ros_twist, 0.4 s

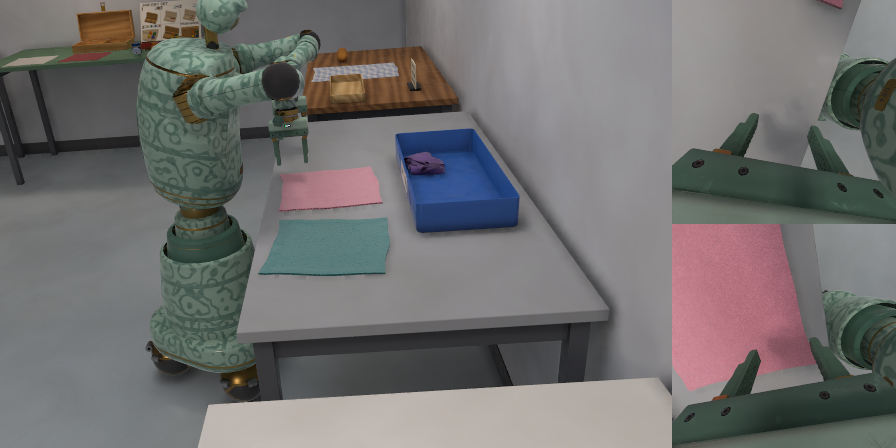R 344 -155 871, 3 -11 -99, -100 -2 -2, 69. L 331 84 873, 3 -10 -99, -100 -5 -2, 69. Base. Camera 533 -1961 1510, -4 90 -43, 100 1 -7

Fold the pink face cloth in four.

right_twist: {linear: {x: 0.000, y: 0.000, z: 0.000}, angular: {x: 0.00, y: 0.00, z: 0.00}}
right_gripper: {position: 0.069}
left_twist: {linear: {x: 0.000, y: 0.000, z: 0.000}, angular: {x: 0.00, y: 0.00, z: 0.00}}
left_gripper: {position: 0.069}
cmd_vel: {linear: {x: -0.041, y: -0.245}, angular: {z: 0.036}}
